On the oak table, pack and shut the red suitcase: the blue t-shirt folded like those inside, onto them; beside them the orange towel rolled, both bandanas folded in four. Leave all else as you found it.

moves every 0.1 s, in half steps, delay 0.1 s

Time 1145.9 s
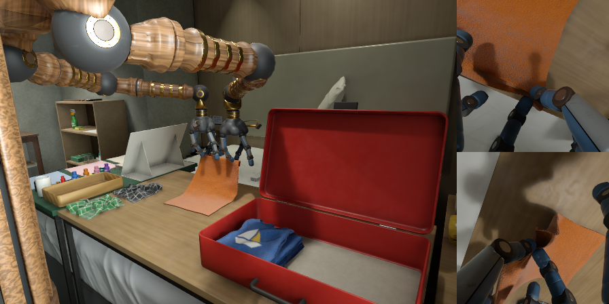C514 R503580563500600500417500444000t500493679i615500677m499513678r384500677e516485461 L467579590500600500417500444002t500508679i616500677m499486679r384500677e365492571

hold
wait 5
R498492500 L494490500
R494484502500498500500 L488484501502498500500
R488472505 L482474503502496500500
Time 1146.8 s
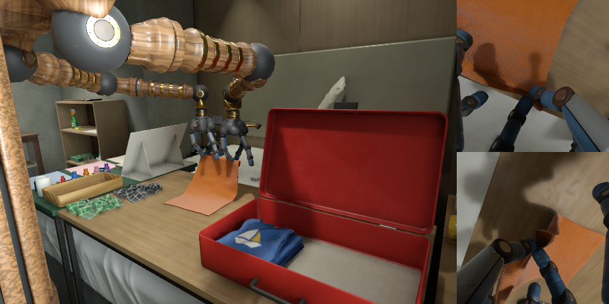C514 R503579563500600500417500444000t500493679i615500677m499513678r384500677e516484462 L466578591500600500417500444002t500508679i616500677m499486679r384500677e363492571

R483464511500496498500 L476466503500494500500
R483456515502494498500 L474458507500494500500
R481452517502494498500e481478519 L473454511500494498500e480478505
R483450515500494498500e477474523 L477452511502494498500e486470505
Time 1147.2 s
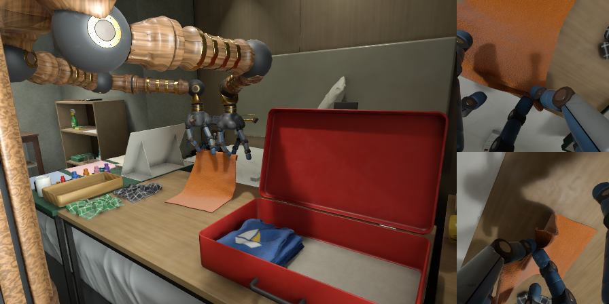C514 R499571567501600501419501441000t500493679i615500677m499513678r384500677e514480464 L461571592501600501419501441002t500508679i616500677m500486679r384500677e357487572

R485450513500494498500e477478523 L479450511502492500500
R487448513502492498500e481484519 L482448509500492500500
R489448514502492498500e479482519 L485448511500494500500
R490446510502494498500e481476519 L487448511502494498500
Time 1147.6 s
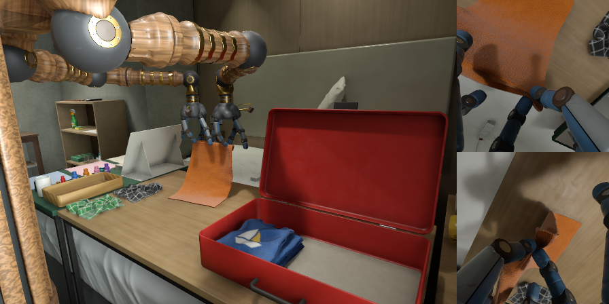C514 R496560571502600502423503437000t500493679i615500677m499513678r384500677e511474467 L457560595502600502423503436002t500508679i616500677m500486679r384500677e352481573

R492446510502496498500 L490446510
R496446510502498496500 L494446510504498496500
R499446512504500496500 L499448512504498496500
R505448514504500496500 L505448514504500496500
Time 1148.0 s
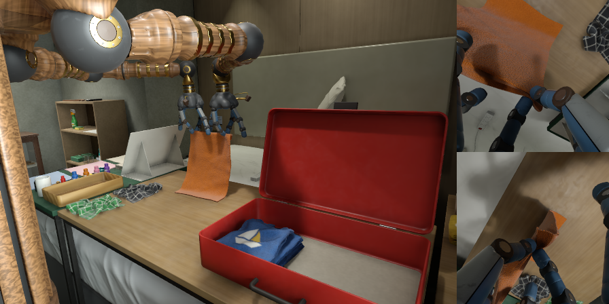C514 R494549574504600503424505435000t500493679i615500677m499513678r384500677e509468468 L455549598505600504425506435002t500508679i616500677m500486679r384500677e349476574

R511448517504500494500 L511450517504500496500
R515452517504500494500e479480513 L515450517504500496500e516478497
R517454515504500494500e479480515 L515452517504500496500e520476497
R517454513504500496500e479484515 L515456517504500496500e520482499
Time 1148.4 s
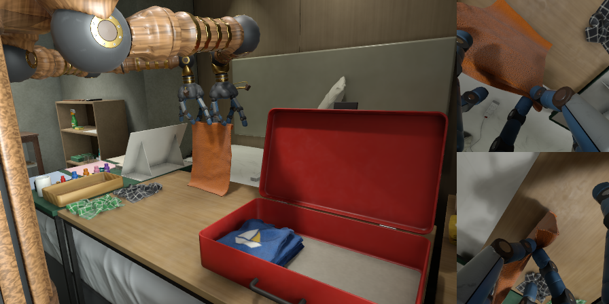C514 R497538578508599507425510435000t500493679i615500677m499513678r384500677e506462470 L458538603508599507425510435002t500507679i616500677m500486679r384500677e351470573

R516462511504500496500e479488517 L515462513504500496500e518488499
R514470509 L514470509e518490497
R510480504502500498500 L510480504502500498500
L504490500
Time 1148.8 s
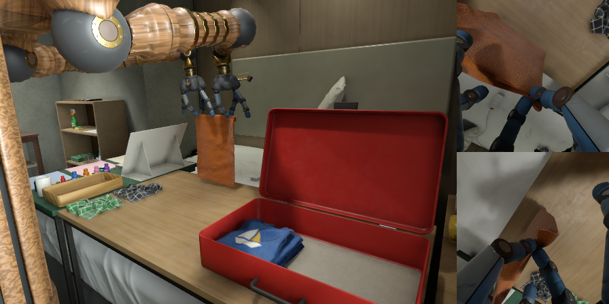C514 R500531582510599509425513435000t500493679i615500677m499513678r384500677e504459471 L461531606510599509425513435002t500507679i616500677m500486679r384500677e353467573

hold
hold
hold
hold
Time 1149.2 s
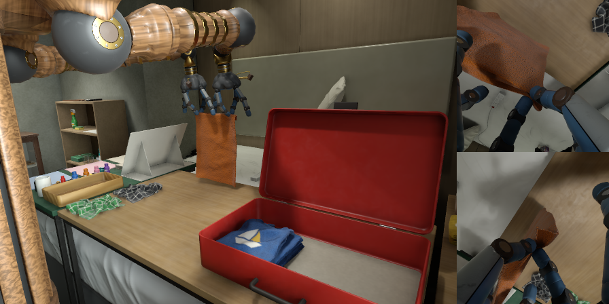C514 R500531582510599509425514435000t500493679i615500677m499513678r384500677e504459471 L461530606510599509425514435002t500507679i616500677m500486679r384500677e353467573

hold
R500496496
hold
hold
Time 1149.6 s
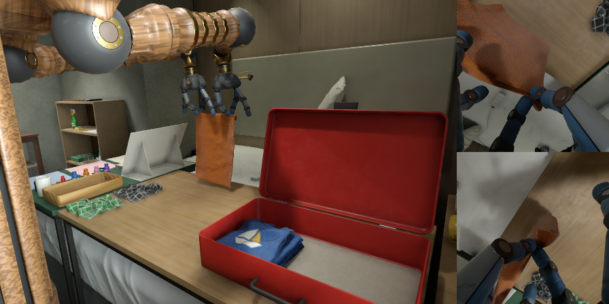C514 R500530582510599509425514435000t500493679i615500677m499513678r384500677e504459471 L461530606510599509425514435002t500507679i616500677m500486679r384500677e353467573

hold
hold
hold
hold
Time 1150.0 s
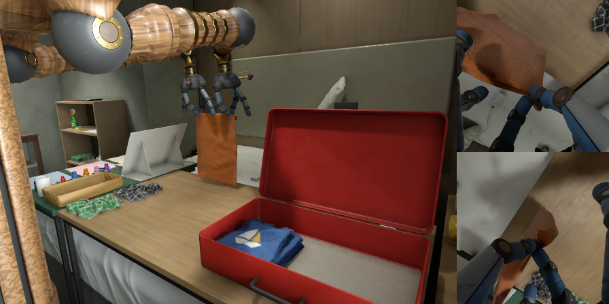C514 R500530582510599509425514435000t500493679i615500677m499513678r384500677e504459471 L461530606510599509425514435002t500507679i616500677m500486679r384500677e353467573

hold
hold
hold
hold
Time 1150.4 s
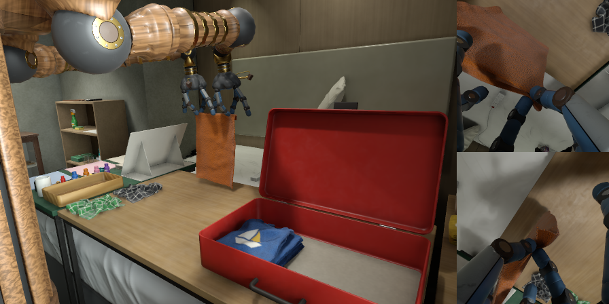C514 R500530582510599509425514435000t500493679i615500677m499513678r384500677e504459471 L461530606510599509425514435002t500507679i616500677m500486679r384500677e353467573

hold
hold
hold
hold
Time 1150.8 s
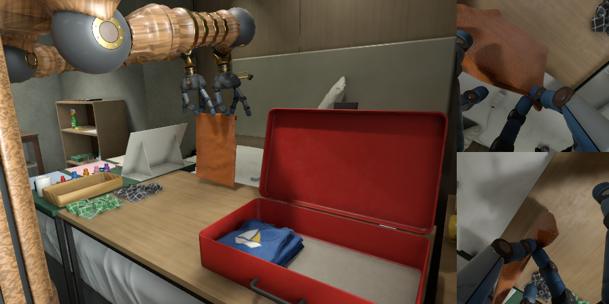C514 R500530582510599509425514435000t500493679i615500677m499513678r384500677e504459471 L461530606510599509425514435002t500507679i616500677m500486679r384500677e353467573

hold
hold
hold
hold
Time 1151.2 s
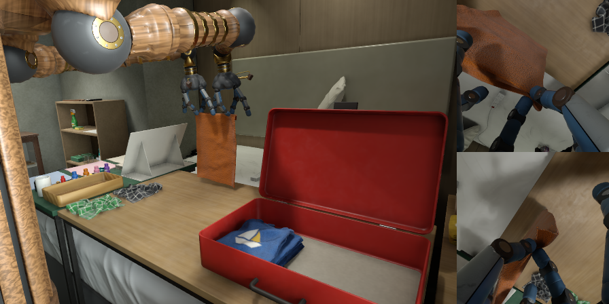C514 R500530582510599509425514435000t500493679i615500677m499513678r384500677e504459471 L461530606510599509425514435002t500507679i616500677m500486679r384500677e353467573

hold
hold
hold
hold
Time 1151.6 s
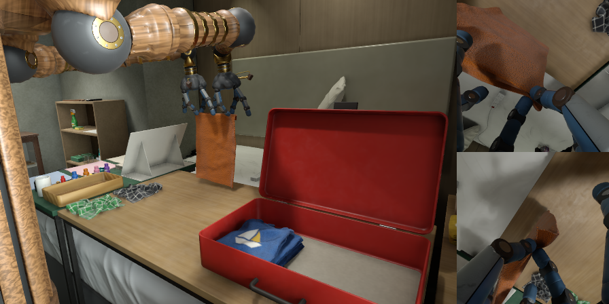C514 R500530582510599509425514435000t500493679i615500677m499513678r384500677e504459471 L461530606510599509425514435002t500507679i616500677m500486679r384500677e353467573

hold
hold
hold
hold
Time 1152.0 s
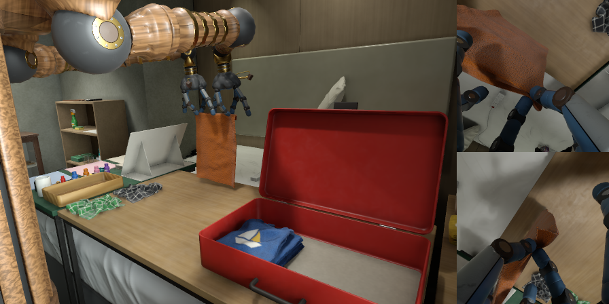C514 R500530582510599509425514435000t500493679i615500677m499513678r384500677e504459471 L461530606510599509425514435002t500507679i616500677m500486679r384500677e353467573

hold
hold
hold
hold
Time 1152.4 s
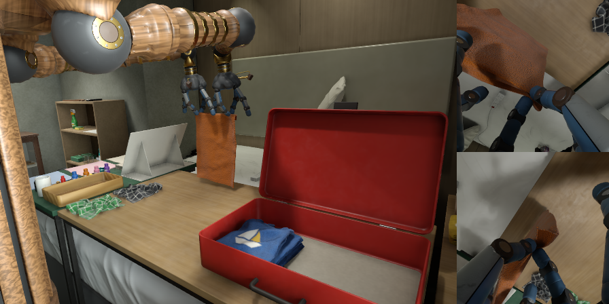C514 R500530582510599509425514435000t500493679i615500677m499513678r384500677e504459471 L461530606510599509425514435002t500507679i616500677m500486679r384500677e353467573

hold
hold
hold
hold
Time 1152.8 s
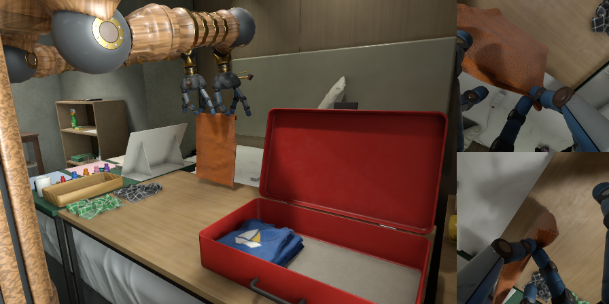C514 R500530582510599509425514435000t500493679i615500677m499513678r384500677e504459471 L461530606510599509425514435002t500507679i616500677m500486679r384500677e353467573

hold
hold
hold
hold
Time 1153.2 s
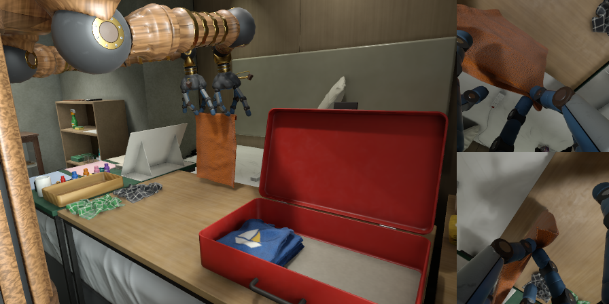C514 R500530582510599509425514435000t500493679i615500677m499513678r384500677e504459471 L461530606510599509425514435002t500507679i616500677m500486679r384500677e353467573

hold
R500504494 L500504496
R498512492 L498510494
R497522488 L496520490500500502500
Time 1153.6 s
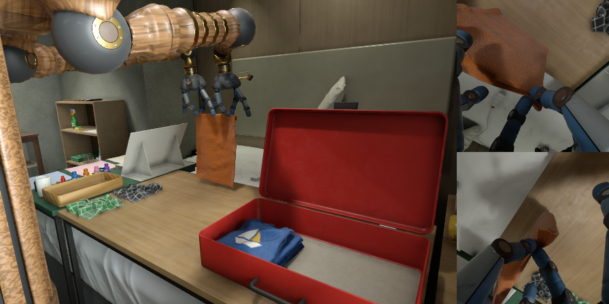C514 R500532582510599509425514435000t500493679i615500677m499513678r384500677e504460471 L461532606510599509425514435002t500507679i616500677m500486679r384500677e353468573

R495528486498500502500 L495526488
R491530480 L491530480498500502500
R485526473 L485528475498500502500
R482520465498500502500e515508489 L481522469498500502500
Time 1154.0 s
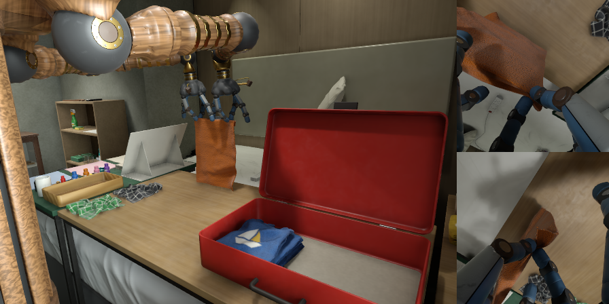C514 R498538578510599508425512435000t500493679i615500677m499513678r384500677e508463468 L459538603509599508425512435002t500507679i616500677m500486679r384500677e351472573

R480516461498500504500e514504491 L480516463498500502500
R480514461498500504500 L478514463498500502500
R480516463 L478514463498500504500
R480518465498500504500 L480516465498500504500e492510502
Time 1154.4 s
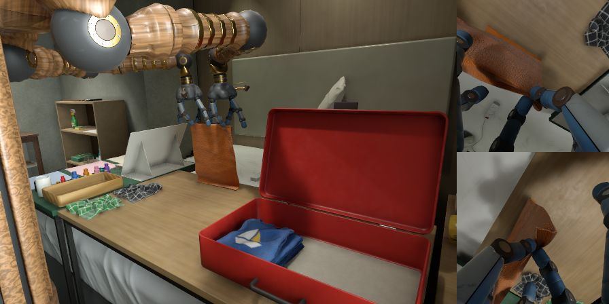C514 R493542571508599507425510435000t500493679i615500677m499513678r384500677e513463464 L454542595507600507425510435002t500507679i616500677m500486679r384500677e346474574

R482520465496500504500 L479522467496500504500e494510502
R481524467496500504500 L481524467496500504500e496512500
R481526467496500506500 L481524467496500504500e498516500
R483524467496500506500 L481524469496500504500e498516500
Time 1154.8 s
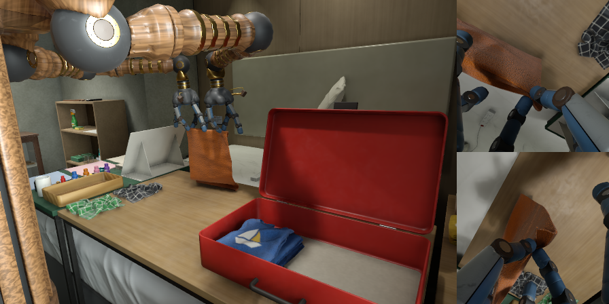C514 R489548564505600504424506435000t500493679i615500677m499513678r384500677e516465461 L450548589505600504425506434002t500507679i616500677m500486679r384500677e343476574

R485526469496500504500 L481528469496500504500
R483528469496498504500 L483528471496500504500
R483528471 L483528471496500504500
R483528471498500504500e506518494 L483528469498500506500
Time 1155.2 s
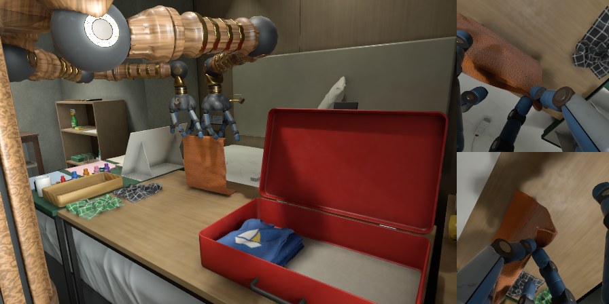C514 R485554558502600502425503434000t500493679i615500677m499513678r384500677e519469459 L446554583502600501425503434002t500507679i616500677m500486679r384500677e340479574

R483528469496500506500e504516496 L483528469498500506500
R485526467496500506500 L483526471496500506500
R483526469496500506500 L481526471494500506500
R483528469494500506500 L481526469494500506500e504516498
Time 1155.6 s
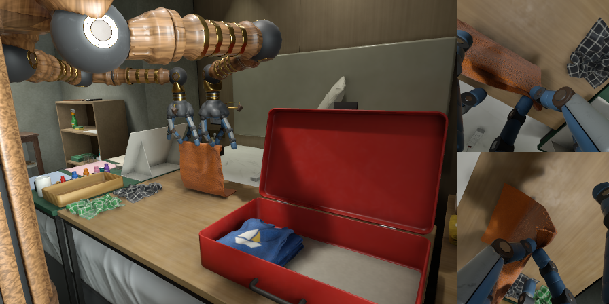C514 R481561552498600499425498434000t500493679i615500677m499513678r384500677e521472456 L443561576498600499425498434002t500508679i616500677m500486679r384500677e340483573

R483526471494500506500 L483526471496500506500e506508500
R491514482 L491514482498500504500e508506500
hold
hold
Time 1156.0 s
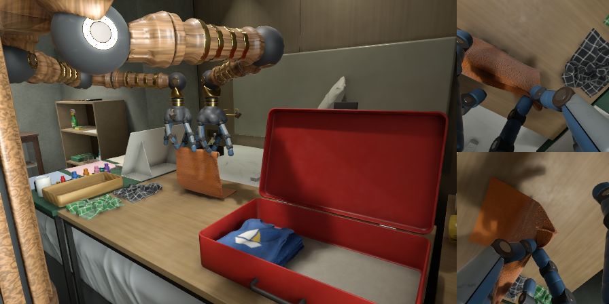C514 R479564548496600496425495434000t500493679i615500677m499513679r384500677e522474455 L440564573495600496425494434002t500508679i616500677m500486679r384500677e339484573

hold
hold
R493510486498500504500 L493510486498500502500
R485524473496500506500 L485524473496500506500
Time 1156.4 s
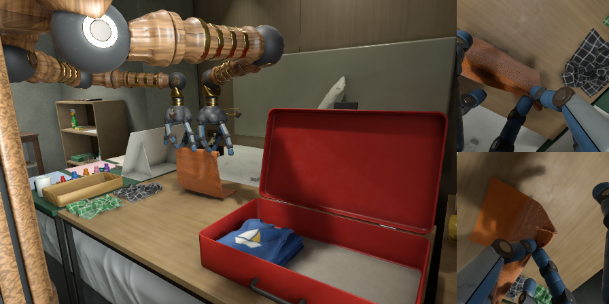C514 R478565547495600495425493434000t500493679i615500677m499513679r384500677e522475455 L440566572495600495425493434002t500508679i616500677m500486679r384500677e339485573

R483528467494500506500 L483528469496500508500
R485526469494500506500 L483526471496500506500
R485528469496500508500e502522498 L483526471494500506500
R483528469496500508500 L481528469494500508500
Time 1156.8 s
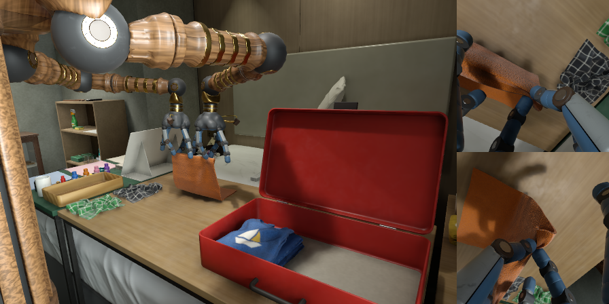C514 R475572541490599491425487435000t500494678i615500677m499513679r384500677e523480453 L436572566490599491425487435002t500508679i616500677m500486679r384500677e339489573

R483526471494500506500m501479487 L483528469494500508500e510512498
R485528471494500506500 L483526471496500506500e506510498
R483528469496500506500 L483528471496500506500
R483528469496500506500 L483528469494500506500
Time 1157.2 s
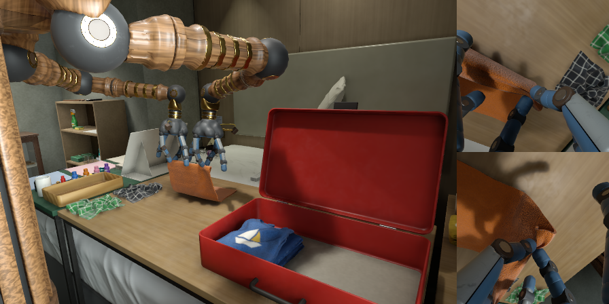C514 R471579535486598487426481435000t500494678i615500677m499513679r384500677e524485452 L432579559485598488426481435002t500508679i616500677m500487679r384500677e339492572

R483528471494500508500 L483528471494500508500
R485530471494500508500 L483528471494500508500
R485528471494500508500 L483528471494500508500
R485528469494500508500 L483528471494500508500
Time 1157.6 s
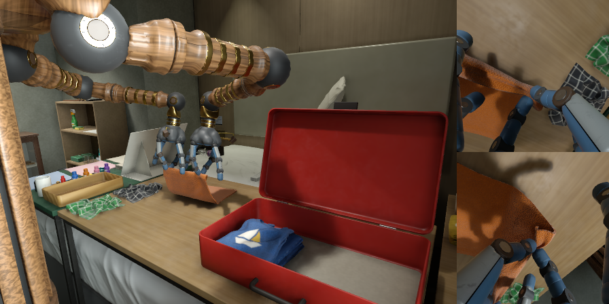C514 R467585529480596483427474436000t500494678i615500677m499513679r384500677e525491450 L428585553480596483427474437002t500508680i616500677m500487679r384500677e340497572

R485528471492500510500e496526498 L483528471494500510500
R483530471492500510500 L485528471491500512500
R485530471492500510500 L485530471491500512500
R485530471492500510500 L483530473492500510500
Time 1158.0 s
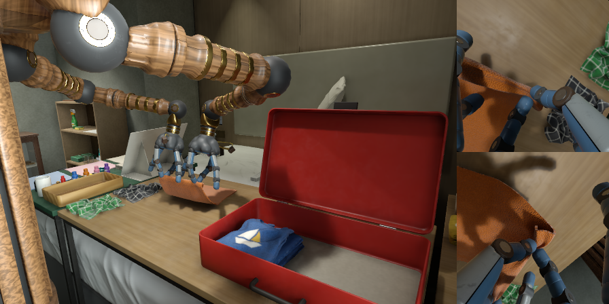C514 R463592523474594477429465438000t500494678i615500677m499513679r384500677e525497448 L424592547473593477430464438002t500508680i616500677m500487679r384500677e342502571

R485530471491500512500 L483530473492500510500e516522495
R485530471492500510500 L483530471492500510500e520520495
R485530471492500510500 L485530471492500510500e520520495
R485528473492500510500 L485528473492500510500e520524493
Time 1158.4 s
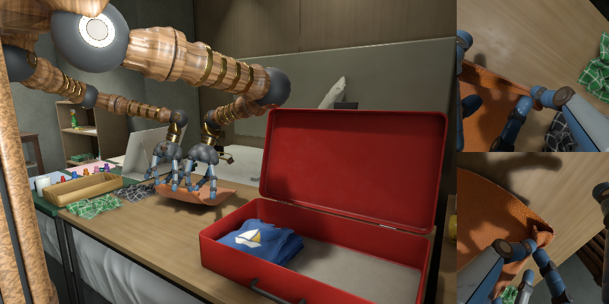C514 R460599517467590471433455441000t500494678i615500677m499513679r384500677e524504446 L421599541466590471433455441002t500508680i616500677m500487679r384500677e344506569

R487528475492500510500 L485528475492502510500
R489524477494500508500 L487524479494500508500
R491518482494500506500 L491518484496500506500
R495510488496500504500 L493510486498500506500
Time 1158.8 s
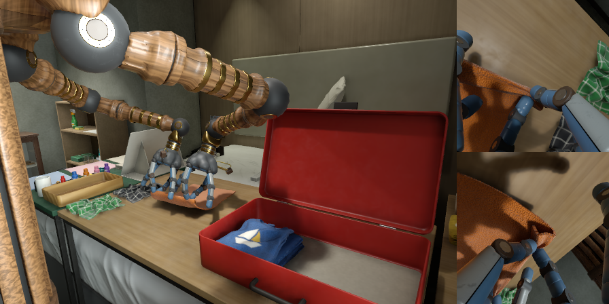C514 R457604512461586466435448444000t500494678i615500677m499513679r384500677e523510445 L418604537461586466435448444002t500508680i616500677m500487679r384500677e346511568

R496506492 L496504492
hold
hold
hold
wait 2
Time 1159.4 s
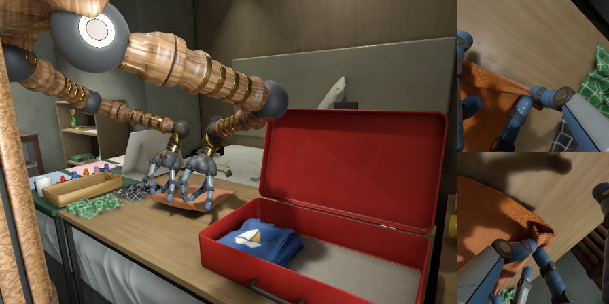C514 R456605512461585465436447444000t500494678i615500677m499514679r384500677e523511445 L417605536460585466436447444002t500508680i616500677m500487679r384500677e347511568

R502498498
hold
hold
R500498498
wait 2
R500500496500500502500e498498504 L498502496498500500500
R498504492498500502500 L496504494498500502500
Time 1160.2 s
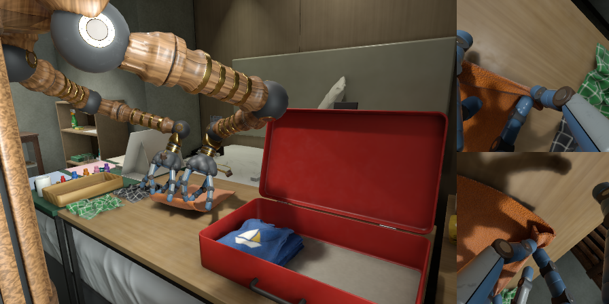C514 R456605512460585465436447444000t500494678i615500677m499514679r384500677e523510445 L417605536460585466436447444002t500508680i616500677m500487679r384500677e347512568

R496508490498500504500 L494508492498500504500
R494510490496500506500 L494510490496500504500
R496512490496502506500t500513492 L494512490494500506500
R494514490494502506500 L496516492494502508500
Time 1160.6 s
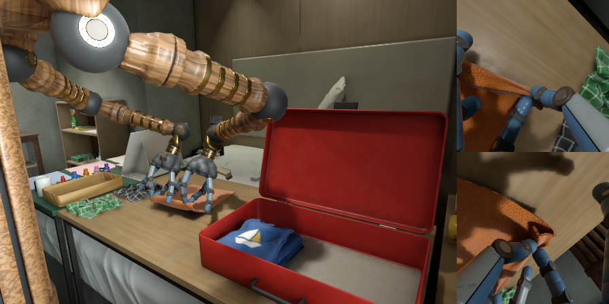C514 R455607510458583463438444446000t500495678i615500677m499514679r384500677e522513445 L416607535458583463437444446001t500508680i616500677m500487679r384500677e348514567

R498516492494500508500 L498518494494502508500
R500516496494500508500 L498516496494500508500
R502516500494500508500 L500516498496500508500
R502518502494500508500 L502516502496500508500
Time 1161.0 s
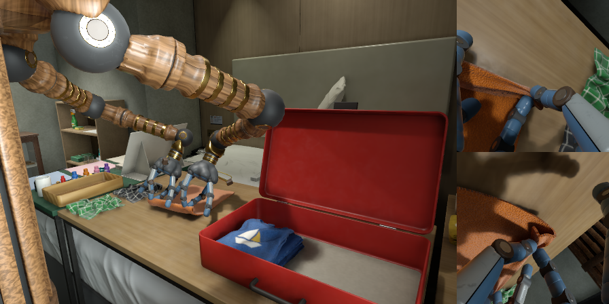C514 R455611510453578460441438449000t500495678i615500677m499514679r384500677e519518446 L416611534453578459441438449001t500508680i616500677m500488679r384500677e352517565

R506516506494500508500 L506514506494500508500
R508512508496500506500 L508512510494500506500
R510508510496500504500 L509510512496500506500
R511506513498500504500e477504527 L509506514
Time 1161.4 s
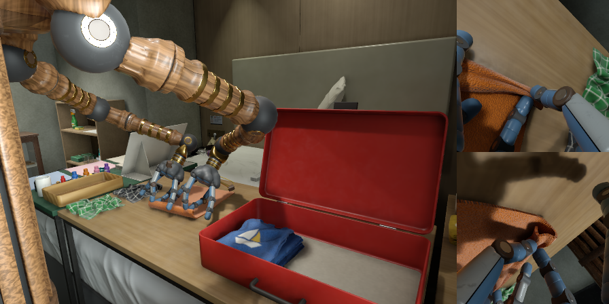C514 R456614512449574456444432452000t500495678i615500677m499514679r384500677e514521449 L417614536449573455444432452001t500508680i616500677m500488679r384500677e358520564

R511504515498500504500 L509504514500500502500
R511502515498500502500 L509502514498500504500
R509502512498500502500 L509502512e532498495
R508502510 L509500512500502502500
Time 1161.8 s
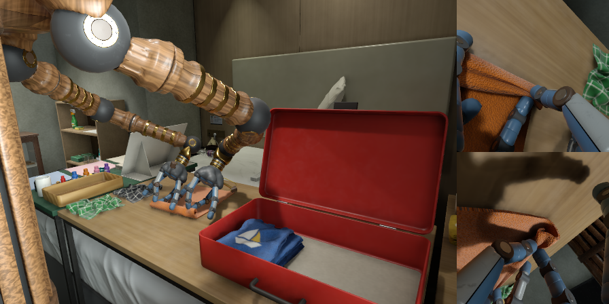C514 R458615515447571454446430454000t500495678i615500677m499514679r384500677e510522453 L419615540447571453446430454001t500508680i616500677m500488679r384500677e363520563

R508500508 L508498510
R506498504500500500500 L504498504500500500500
R502498500 L502498500
hold
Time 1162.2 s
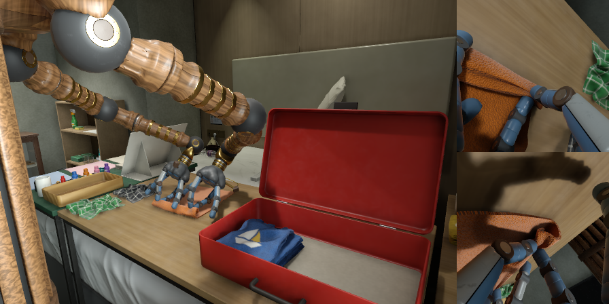C514 R460616517446571454446429454000t500495678i615500677m499514679r384500677e509522455 L421616542447571453446429454001t500508680i616500677m500488679r384500677e365520563

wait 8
Ri501500500m501479487 Lt500484490m500520487
Rt500504496i509500496m501487491r491500495 Lt500492494i509500496m500512492r491500496
Rt500491500i517500491m501500497r480500489 Lt500506498i521500489m500499498r483500491
Rt500482502i522500487m501508500r480500488 Lt500513499i527500482m500490500r474500483
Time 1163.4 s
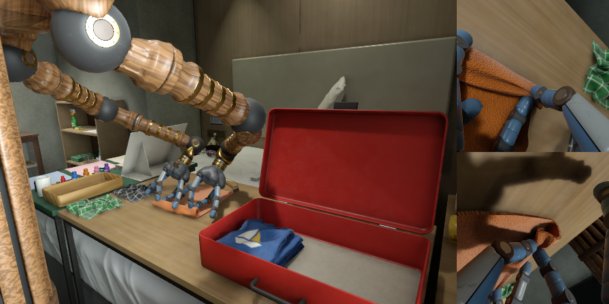C514 R460616517446571454446429454000t500494678i621500675m499513679r379500675e509522455 L421616542447571453446429454002t500510679i621500674m500488678r379500675e365520563

Rt500484501i516500489m501511501r484500489 Lt500513500i520500485m500489502r478500484
R500496498t500491501i513500490m500509502r487500490 Lt500509500m500490502
Rt500498500i505500496 Lt500503500i508500493
Li505500496
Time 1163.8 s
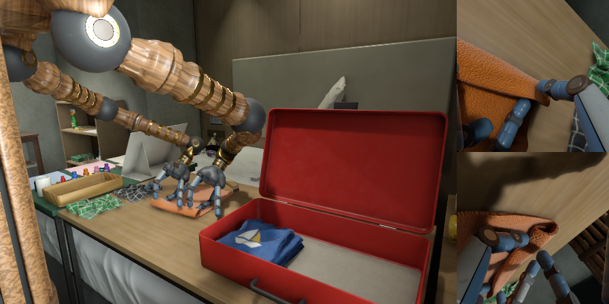C514 R460615517446571454446429454025t500477679i641500662m500522678r357500660e509522455 L421615542447571453446429454024t500523678i642500661m500480678r355500658e365520563

Ri504500496 Lm500494502
R498498496 L498498498t500499500
R498496496 L498496496m500493503
R500494496i501500499
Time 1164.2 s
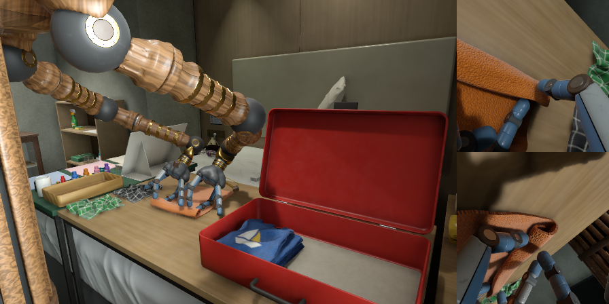C514 R460615517446571454446429454026t500477679i645500658m500523679r354500658e509522455 L420615542447571454446429454025t500523679i646500657m500479678r354500657e364519563

R500494496 L500496496
R500494496500498500500 L500496496500500502500m500495502
L498494496
R498494496
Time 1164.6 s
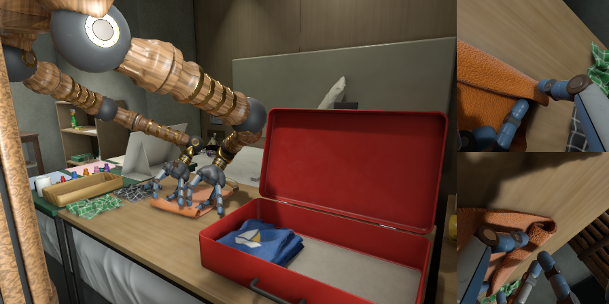C514 R460614517447571454447429454026t500477679i646500657m500523679r354500658e509522455 L420614541446571454447429454027t500523679i646500657m500476679r354500657e364519563

L498494496
R498494496
L500496498502500500500m500499500
R500496496 L500496498m500503499
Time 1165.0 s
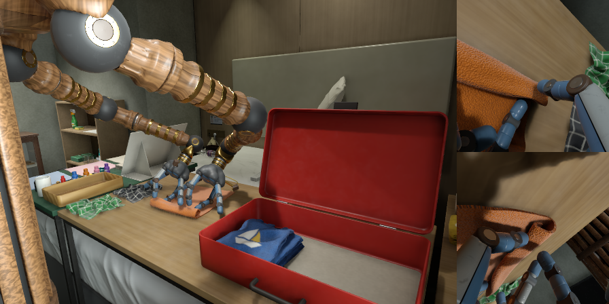C514 R459613517447571453447429454026t500477679i646500657m500523679r354500658e510521454 L420614541446571454447429454030t500523679i646500657m500474680r354500657e364519563

hold
Lm500503499
hold
hold
R502496502 L502494500
